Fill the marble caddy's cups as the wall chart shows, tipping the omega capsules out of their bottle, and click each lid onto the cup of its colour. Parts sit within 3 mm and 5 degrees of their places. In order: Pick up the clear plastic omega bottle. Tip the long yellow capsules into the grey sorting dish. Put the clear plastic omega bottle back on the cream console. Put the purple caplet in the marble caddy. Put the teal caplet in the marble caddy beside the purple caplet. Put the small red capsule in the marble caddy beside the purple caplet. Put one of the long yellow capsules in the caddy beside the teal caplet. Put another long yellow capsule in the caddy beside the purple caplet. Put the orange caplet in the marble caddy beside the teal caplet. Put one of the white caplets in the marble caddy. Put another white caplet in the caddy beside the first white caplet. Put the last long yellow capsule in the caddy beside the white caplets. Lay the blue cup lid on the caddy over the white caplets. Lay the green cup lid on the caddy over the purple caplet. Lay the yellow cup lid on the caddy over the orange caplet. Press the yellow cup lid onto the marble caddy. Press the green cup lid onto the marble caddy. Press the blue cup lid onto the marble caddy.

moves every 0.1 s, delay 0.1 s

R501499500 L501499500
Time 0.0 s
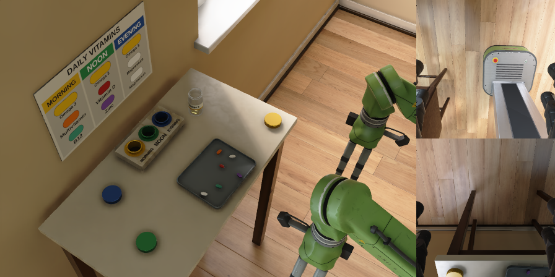C553 R594748429500600500448500415126t518426647i518574647m482574647r482426647e663701399 L553727348500600500552500585126t518574647i518426647m482426647r482574647e616691314

B502500500
L501500499 B508499500
B516499499
B524498499
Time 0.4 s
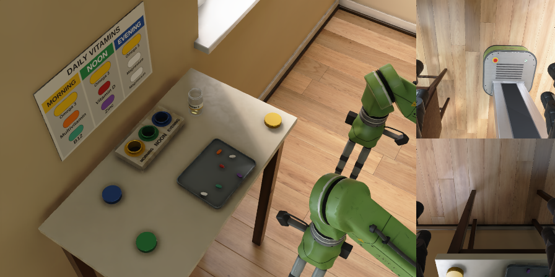C553 R592747430500600500448500415126t518426647i518574647m482574647r482426647e660701401 L551726349500600500552500585126t518574647i518426647m482426647r482574647e614691316

R497502502 B532498499
B539497499
B545497499
B550497498
